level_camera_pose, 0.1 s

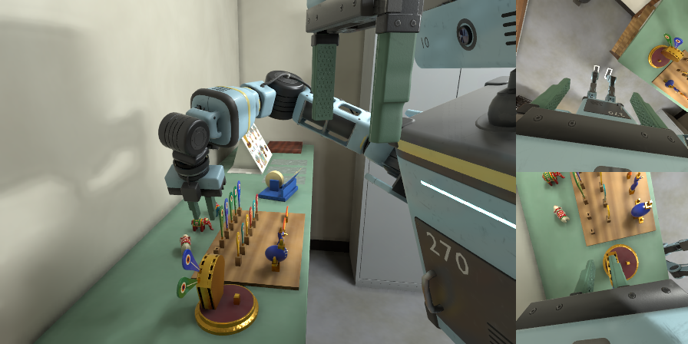R -122 303 705, 7 92 38, 99 -1 -17, 26. L 79 39 306, 0 100 0, -20 0 98, 110. Base. Camera 525, 0 28 96, 100 1 0
R470576426507592538599499483026 L520510326500600500480500598110 B500500500

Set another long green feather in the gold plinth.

R470578439506595529599499483026 L520510327500600500480500598110
